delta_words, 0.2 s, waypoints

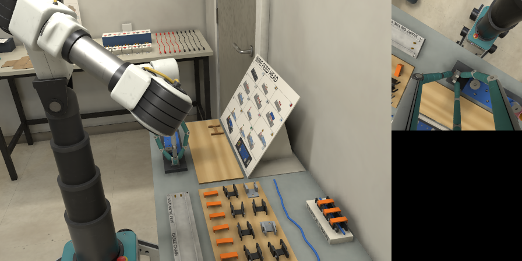R -106 672 1026, 1 100 -7, -15 7 99, 23, tips 0 -19 199, 14 10 198, -15 10 198. Camera 715, -3 49 87, 100 5 0

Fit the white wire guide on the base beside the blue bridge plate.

R right 4 up 41 away 3 tipaway 1 open 4t500498500i504500501m497501500
